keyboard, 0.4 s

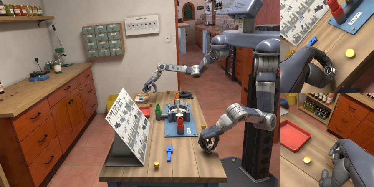R 25 581 1557, 3 96 -29, -100 2 -4, 26, tips 16 18 106, 17 75 108, 6 43 74, -10 40 66, -22 40 59. L 284 639 876, -1 100 0, 93 1 -37, 20, tips 15 -27 124, 25 -63 125, 6 -63 125, -10 -43 56, -22 -42 51. Base. Camera 659, -3 34 94, 100 10 0

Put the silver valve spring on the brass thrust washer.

R> a53 f25 w92 e23 L> x15
